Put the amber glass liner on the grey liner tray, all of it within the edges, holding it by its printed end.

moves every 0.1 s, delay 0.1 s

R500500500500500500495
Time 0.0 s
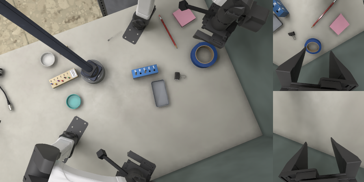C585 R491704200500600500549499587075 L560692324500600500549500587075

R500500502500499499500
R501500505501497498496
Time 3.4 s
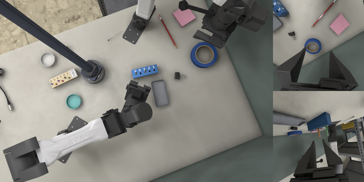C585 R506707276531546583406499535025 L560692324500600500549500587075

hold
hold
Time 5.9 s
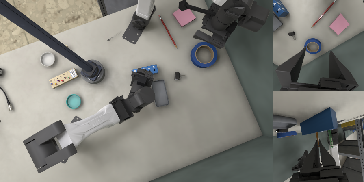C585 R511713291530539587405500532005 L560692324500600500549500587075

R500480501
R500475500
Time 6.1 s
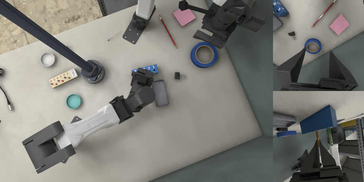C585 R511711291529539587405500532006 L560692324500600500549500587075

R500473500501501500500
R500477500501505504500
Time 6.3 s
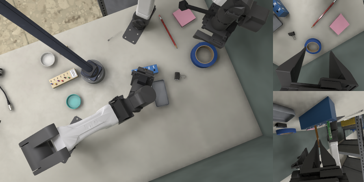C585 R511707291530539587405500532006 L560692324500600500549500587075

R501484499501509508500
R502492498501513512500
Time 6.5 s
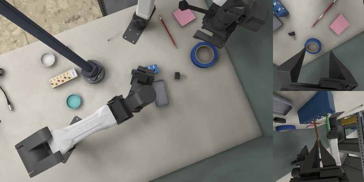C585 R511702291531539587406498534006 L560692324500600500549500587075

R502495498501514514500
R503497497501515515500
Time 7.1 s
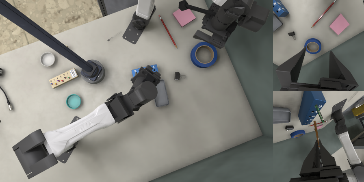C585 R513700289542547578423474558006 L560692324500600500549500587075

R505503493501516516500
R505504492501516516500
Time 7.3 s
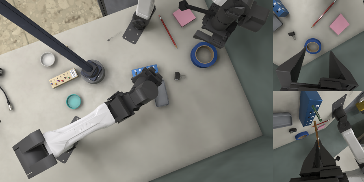C585 R514700288545551573434464566006 L560692324500600500549500587075

R506505492501516516500
R506505491501515515500
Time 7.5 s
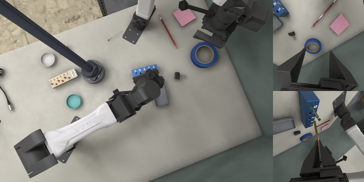C585 R514700287546555570442459571006 L560692324500600500549500587075

R506506491501515515500
R506507491501516515500
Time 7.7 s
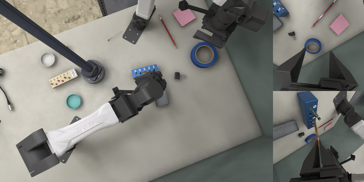C585 R516701286547559566454453575006 L560692324500600500549500587075

R507507490501516516500
R507508490501516516500
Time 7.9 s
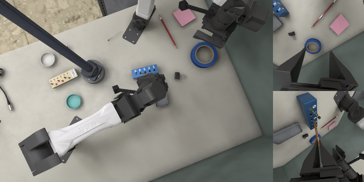C585 R517703284548564560469448580006 L560692324500600500549500587075

R507508490502516515500
R506509490502516515500
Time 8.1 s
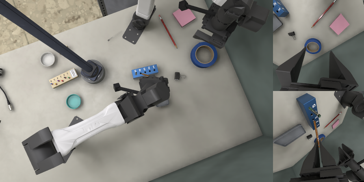C585 R518704282547567557479445581006 L560692324500600500549500587075

R507509489501516516500
R507509489501516516500
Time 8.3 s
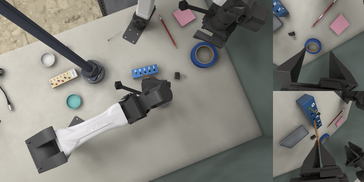C585 R519705281546571553493443582006 L560692324500600500549500587075

R507509489501516516500
R506510489501516515500
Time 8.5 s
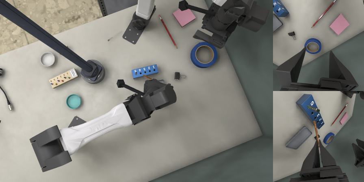C585 R521707279544575549507442581006 L560692324500600500549500587075

R506510489501515515500
R506510489501515515500
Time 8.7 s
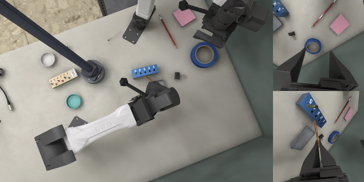C585 R522709276540580545524443579006 L560692324500600500549500587075

R507510489501516516500
R507510489501516516500
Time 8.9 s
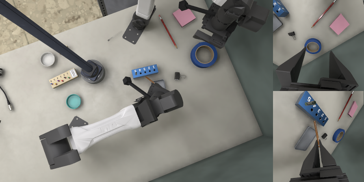C585 R523711274536583542537446576006 L560692324500600500549500587075

R507510490501516516500
R506510490501516515500
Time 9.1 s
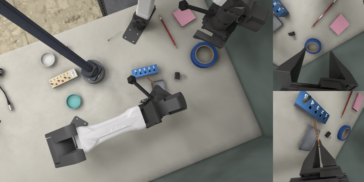C585 R524712273533586540547449572006 L560692324500600500549500587075

R505509490501515515500
R505509491501515516500
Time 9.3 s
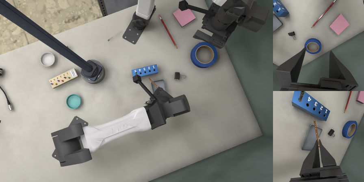C585 R526714271528588537559453566006 L560692324500600500549500587075

R505508492502516516500
R504508492502516516500
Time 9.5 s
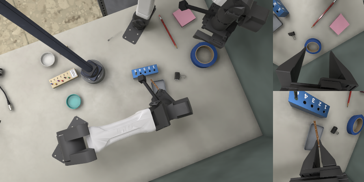C585 R527715269523591535569459560006 L560692324500600500548500587075

R504508492502515516500
R504507493502515515500
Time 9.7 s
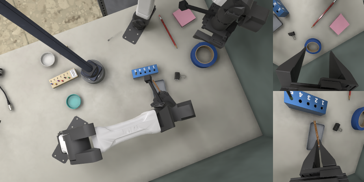C585 R528717267516593534581468550006 L560692324500600500548500587075

R503506494502515515500
R502506495502515515500
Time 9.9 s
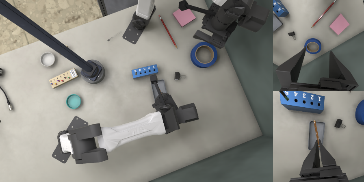C585 R529718266510594533588476541006 L560692324500600500548500587075

R502506496502515515500
R502504496502513513500
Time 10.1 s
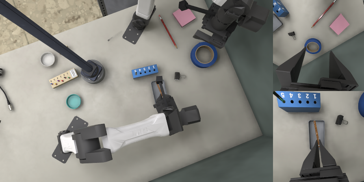C585 R529720265504594533593484533006 L560692324500600500548500587075

R502503497501510511500
R501502499501507508500
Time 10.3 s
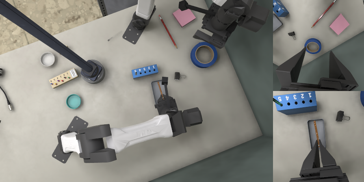C585 R530720264500594534596491525006 L560692324500600500548500587075

R500501500501505505500
R500500500
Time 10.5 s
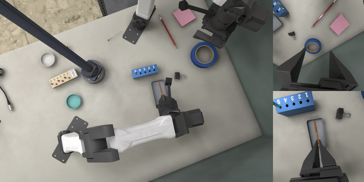C585 R530721264497594534598496521006 L560692324500600500548500587075

hold
hold
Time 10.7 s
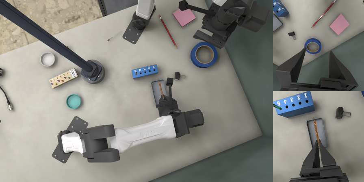C585 R530721264497594534598496520006 L560692324500600500548500587075

hold
R499503500
R498506499
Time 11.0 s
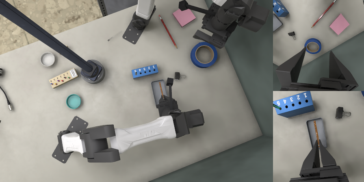C585 R530721264497594534598496520006 L560692324500600500548500587075

R498511499
R498514499
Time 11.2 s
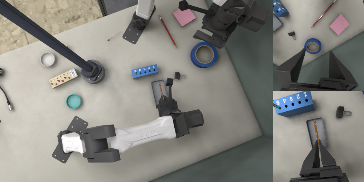C585 R529722263496594534598497520006 L560692324500600500548500587075

R499515500500500501500
R499514500
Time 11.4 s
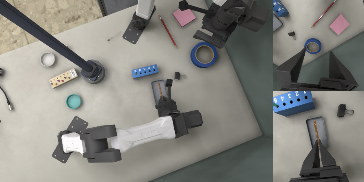C585 R529725263496594534598497519006 L560692324500600500548500587075

R500512500
R500510500
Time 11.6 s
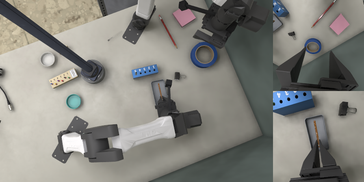C585 R529727263495594534598498519006 L560692324500600500548500587075

R500508500
R500505500
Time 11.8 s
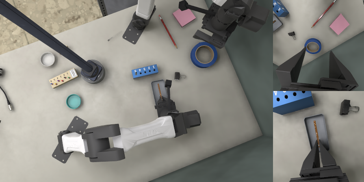C585 R529729263495594534598498519006 L560692324500600500548500587075

R500503500
hold
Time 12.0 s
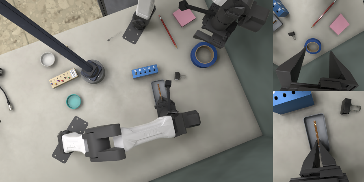C585 R529729263496594534598498519006 L560692324500600500548500587075

hold
R500502500500500500510
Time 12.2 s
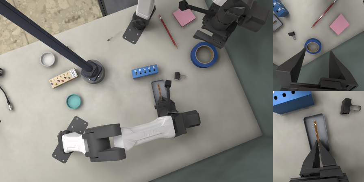C585 R529730263496594534598498519006 L560692324500600500548500587075

R500502500500500500508
hold
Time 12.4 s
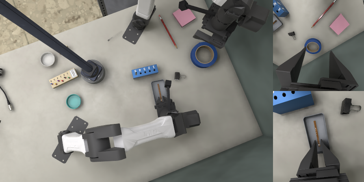C585 R529730263496594534598498519014 L560692324500600500548500587075

hold
R500499500
R500495500
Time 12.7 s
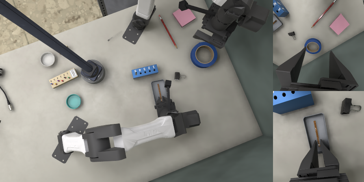C585 R529730263496594534598498519014 L560692324500600500548500587075

R500487500
R501477500
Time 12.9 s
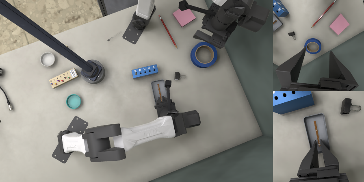C585 R529728263495594534598498519014 L560692324500600500548500587075

R501466500500500500526
R501458500
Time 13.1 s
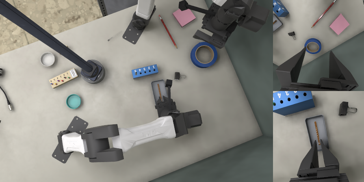C585 R529724263495594534598498519014 L560692324500600500548500587075

R500458500
R499466500
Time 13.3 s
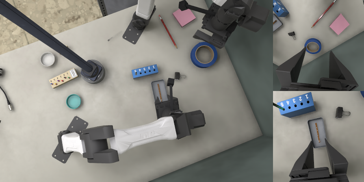C585 R529714263495594534598498520040 L560692324500600500548500587075

R499479500
R499489500
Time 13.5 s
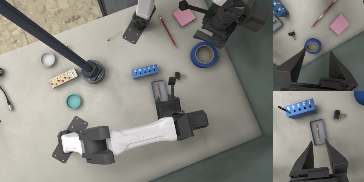C585 R529711263495594534598498520040 L560692324500600500548500587075

hold
hold
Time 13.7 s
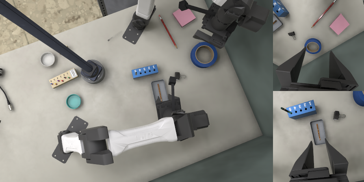C585 R529709263495594534598498520040 L560692324500600500548500587075

hold
hold
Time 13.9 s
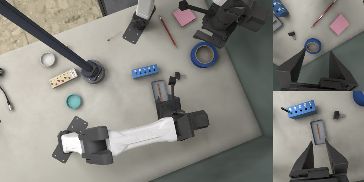C585 R529709263495594534598498520040 L560692324500600500548500587075

hold
hold
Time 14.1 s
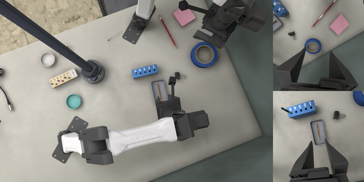C585 R529709263495594534598498520040 L560692324500600500548500587075

hold
hold
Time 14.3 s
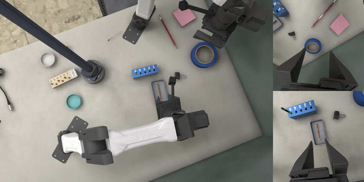C585 R529709263495594534598498520040 L560692324500600500548500587075

hold
hold
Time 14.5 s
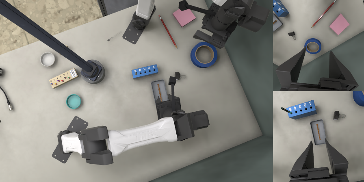C585 R529709263495594534598498520040 L560692324500600500548500587075

done
